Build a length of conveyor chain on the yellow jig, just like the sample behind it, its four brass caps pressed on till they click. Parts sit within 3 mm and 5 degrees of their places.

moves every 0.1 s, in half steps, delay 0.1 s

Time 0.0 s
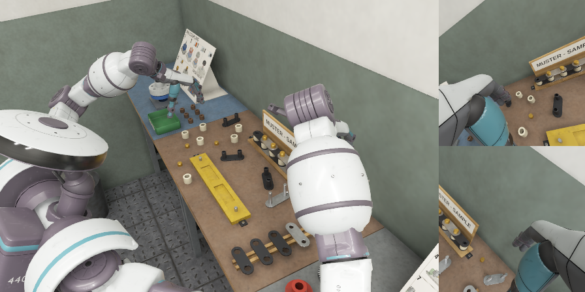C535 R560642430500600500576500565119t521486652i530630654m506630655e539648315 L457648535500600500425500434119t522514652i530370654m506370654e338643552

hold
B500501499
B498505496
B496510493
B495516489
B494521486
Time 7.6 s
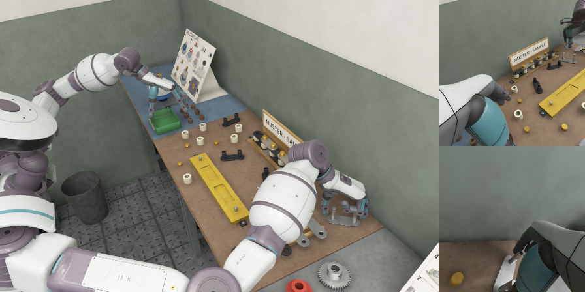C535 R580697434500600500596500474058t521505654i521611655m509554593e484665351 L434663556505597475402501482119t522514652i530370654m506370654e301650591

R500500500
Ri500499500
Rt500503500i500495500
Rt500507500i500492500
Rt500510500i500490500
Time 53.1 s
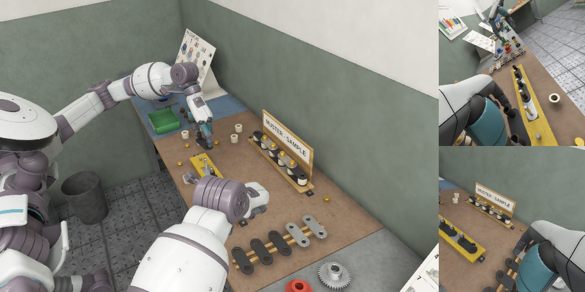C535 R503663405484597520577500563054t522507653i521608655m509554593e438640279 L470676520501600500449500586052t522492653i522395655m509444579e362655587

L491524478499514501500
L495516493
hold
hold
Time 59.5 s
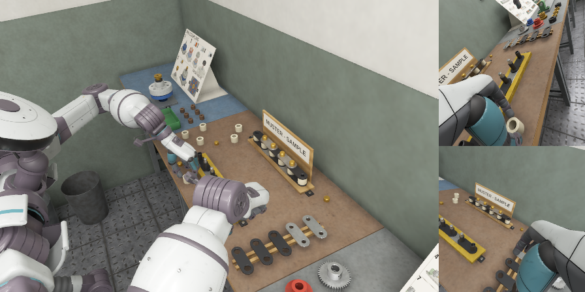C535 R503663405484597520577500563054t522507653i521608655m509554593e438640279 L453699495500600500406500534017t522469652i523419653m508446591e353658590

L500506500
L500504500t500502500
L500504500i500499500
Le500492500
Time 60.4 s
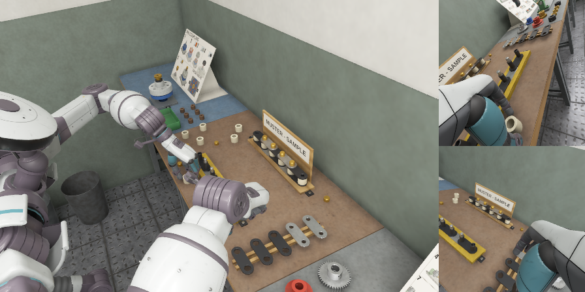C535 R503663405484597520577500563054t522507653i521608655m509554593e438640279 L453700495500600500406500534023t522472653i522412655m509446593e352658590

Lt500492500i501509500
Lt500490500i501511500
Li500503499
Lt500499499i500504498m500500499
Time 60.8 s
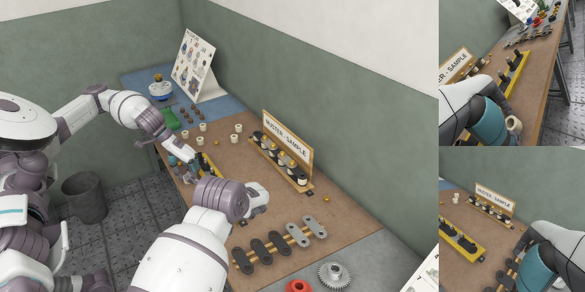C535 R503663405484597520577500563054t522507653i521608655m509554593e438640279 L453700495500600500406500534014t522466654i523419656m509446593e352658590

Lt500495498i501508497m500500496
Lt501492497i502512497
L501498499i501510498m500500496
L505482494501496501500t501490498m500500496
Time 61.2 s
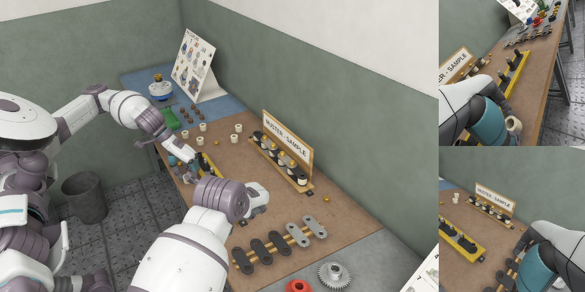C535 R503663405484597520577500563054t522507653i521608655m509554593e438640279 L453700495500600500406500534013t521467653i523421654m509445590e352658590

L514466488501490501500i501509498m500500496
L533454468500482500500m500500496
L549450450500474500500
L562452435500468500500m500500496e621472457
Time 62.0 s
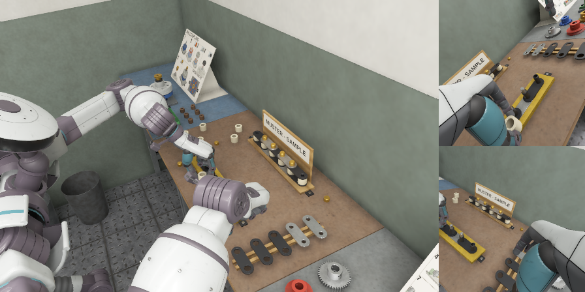C535 R503663405484597520577500563054t522507653i521608655m509554593e438640279 L472684476500600500400500499013t521467653i523421655m509445580e386650577

L572472425501466499500e611468412
L575478425501464499500e604474408
L575486425501464499500e596474401
L565510432501468499500
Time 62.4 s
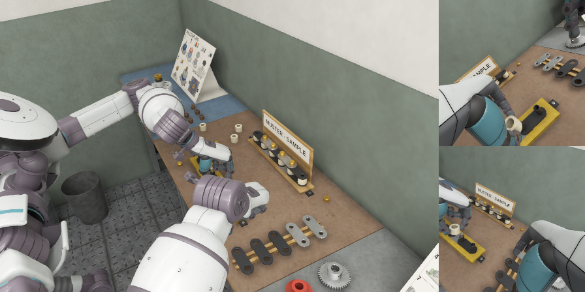C535 R503663405484597520577500563054t522507653i521608655m509554593e438640279 L488678460500600500404499474014t522466653i523421655m509444579e409643558

L554528444500472497500
L533538468500482497500
L514534488
L503522500
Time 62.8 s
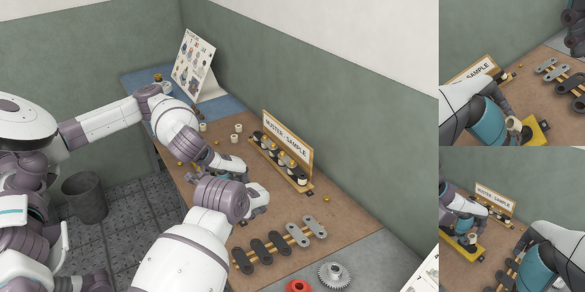C535 R504663404484597520577500563054t522507653i521608655m509554593e438640279 L498684450500600500409500458014t522466653i523421655m509444579e423644542

hold
hold
hold
hold
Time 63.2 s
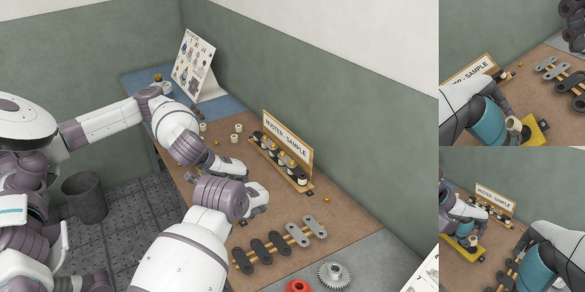C535 R503663405484597520577500563054t522507653i521608655m509554593e438640279 L498686450501600500409501458014t522466653i523421655m509444579e423646542

hold
L501502499501498501500
L503506497500498503500
L503514497
L500520500e500504500
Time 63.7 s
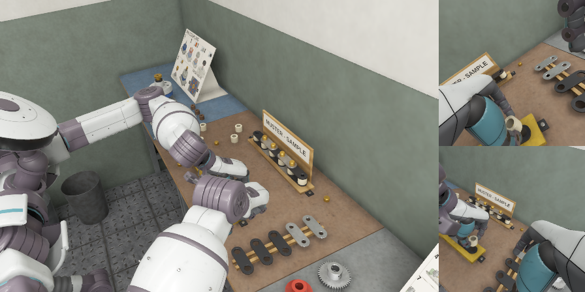C535 R503663405484597520577500563054t522507653i521608655m509554593e438640279 L498686450500600500410500457014t522466653i523421655m509444579e424646541

L499528501
L500532500
L500534500
L500528500
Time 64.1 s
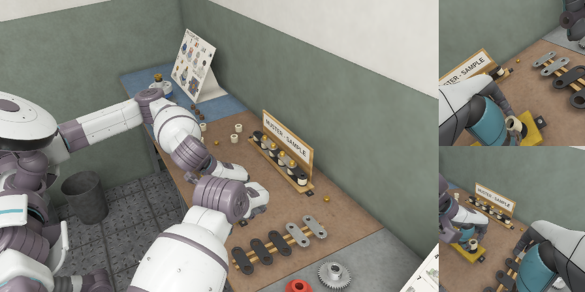C535 R503663405484597520577500563054t522507653i521608655m509554593e438640279 L498692450499600500410499457014t522466653i523421655m509444579e423648542

L500516500
hold
hold
hold
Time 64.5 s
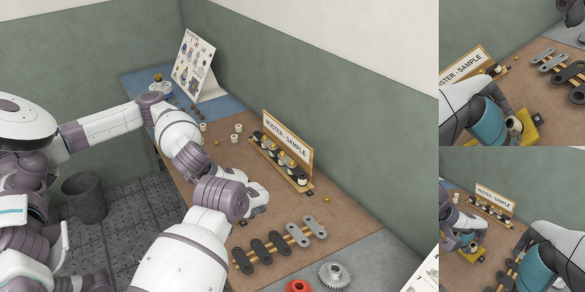C535 R503663405484597520577500563054t522507653i521608655m509554593e438640279 L498696450499600500410500457015t521467653i523419656m509444579e423651542

hold
Lt501495499i501505499
Lt500499500i500500501
Lt500501500i500499500
hold
Lt500501500i500499499
Lt500501500
Lt500505500i499495500m500500501
Lt500506500i499493500m500501506
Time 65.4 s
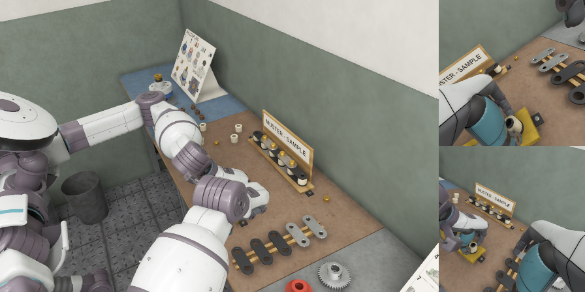C535 R503663405484597520577500563054t522507653i521608655m509554593e438640279 L498696450499600500410500457017t521469653i523418655m509444579e423651542

Lt500504500m500502509
Lt500501500m500502509
L499490501t500499500m500500507
L499470504m500499504
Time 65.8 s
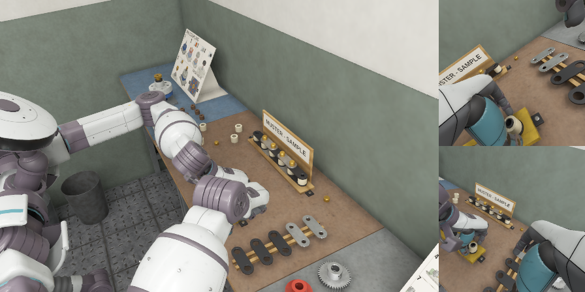C535 R503663405484597520577500563054t522507653i521608655m509554593e438640279 L498696450499600500410500457024t521473653i522411655m509447589e423651542

L494448516m500499503e492466512
L487432537e479458529
L480434563e462462547
L471450585
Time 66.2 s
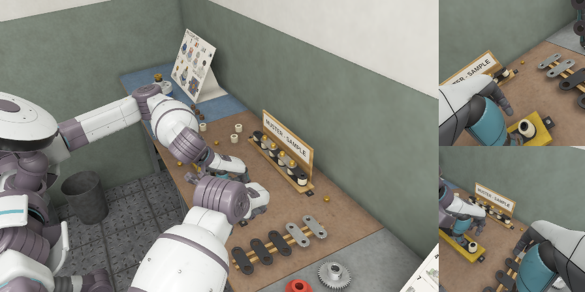C535 R503663404484596521577500563054t522507653i521608655m509554593e438640279 L496684455500600500410500457024t521473653i522411655m509446592e421645545

L466472599
L466490605e424504580
L466500605e420504576
L466504605e417504570
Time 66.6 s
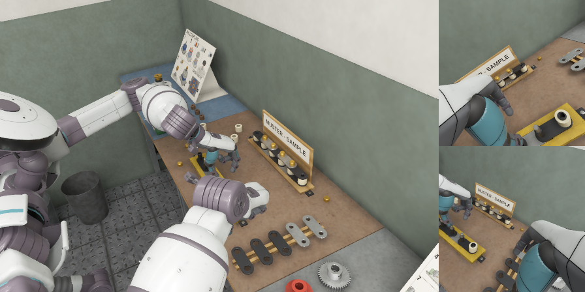C535 R503663405484596521577500563054t522507653i521608655m509554593e438640279 L489679476500600500410500457024t521473653i522411655m509446592e407643560

L465506603e412512569
L463506605500500500500e409514563
L466508605e405510559
L466504605e402504554
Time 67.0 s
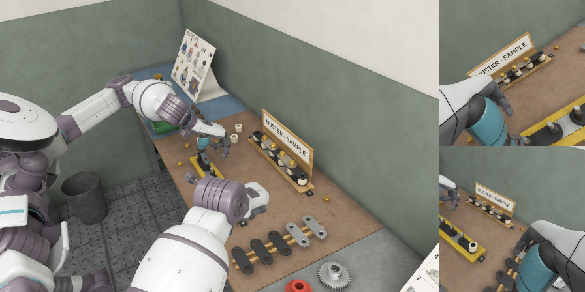C535 R503663405484596521577500563054t522507653i521608655m509554593e438640279 L481680499500600500410500457024t521473653i522411655m509446592e389645575

L465506603
L465508603
L466510605
L466508605e402504532
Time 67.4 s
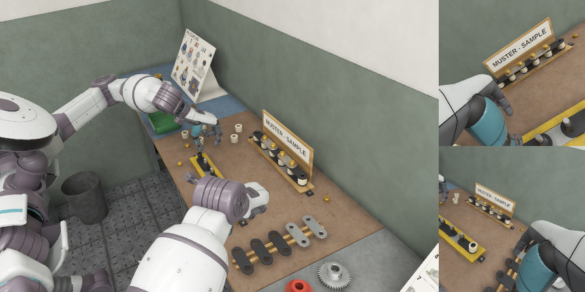C535 R503663404484596521577500563054t522507653i521608655m509554593e437640279 L474682521500600500410500457024t521473653i522411655m509446592e368648585

L465508603501500499500e401502528
L465512603e403504522
L466520599
L470530592
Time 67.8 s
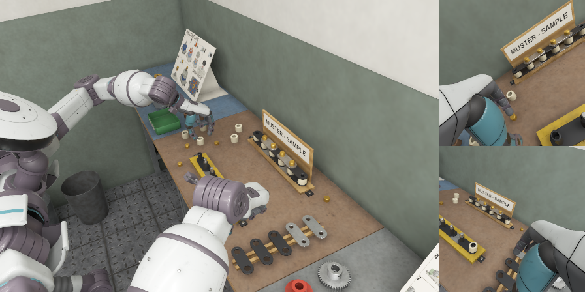C535 R503663404484596521577500563054t522507653i521608655m509554593e438640279 L466684543501600501409501457024t521473653i522411655m509446592e347649591

L477538572
L488540543
L494530519
hold
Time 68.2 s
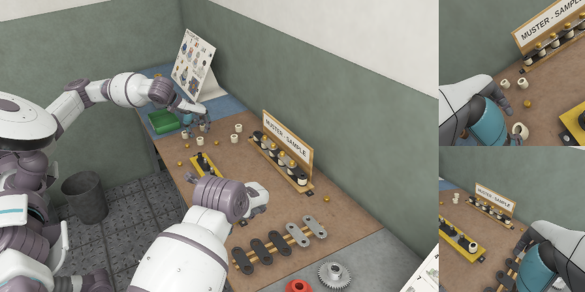C535 R503663405484597520577500563054t522507653i521608655m509554593e438640279 L462692556500600500409501457024t521473653i522411655m509446592e334652593

L500502500
hold
hold
hold
L500516500
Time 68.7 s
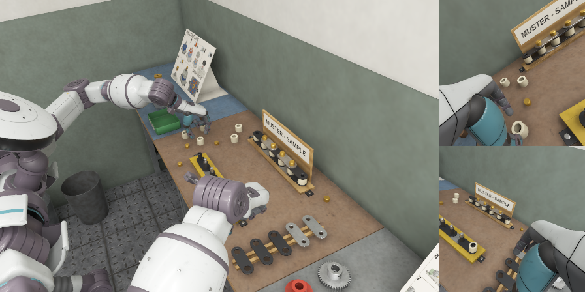C535 R503663405484597520577500563054t522507653i521608655m509554593e438640279 L462693557501600501410501457024t521473653i522411655m509446592e333653593

L501532499
L500540500e497506500
L500534500
L499520499
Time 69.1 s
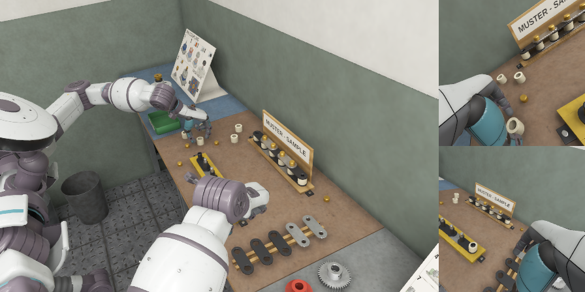C535 R503663405484597520577500563054t522507653i521608655m509554593e438640279 L462699557500600501410501457024t521473653i522411655m509446592e333654593

hold
hold
hold
Lt500497500i500504500
Lt500493500i501507500
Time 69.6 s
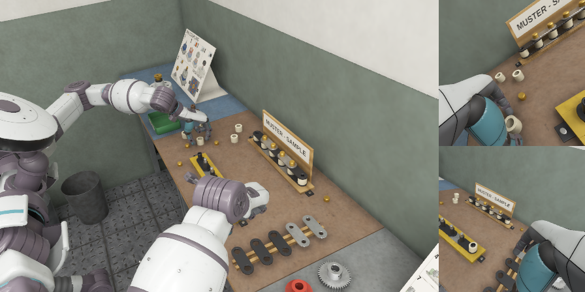C535 R503663405484597520577500563054t522507653i521608655m509554593e438640279 L462700556501600501410501457024t521473653i522411655m509446592e333655593

Lt500490500i501510500
Lt500489500i501511500
Lt500501500i500501500
Lt501498498i501504498m500500499
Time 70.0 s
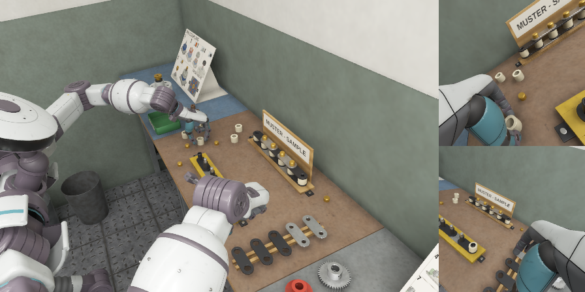C535 R503663405484597520577500563054t522507653i521608655m509554593e438640279 L462701556501600501410501457013t521466653i523418655m509446592e333654593

Lt501493497i501507497m500501496
Lt501491498i501508498
L501490496t501491498i501508498m500500496
L504474490m500500496
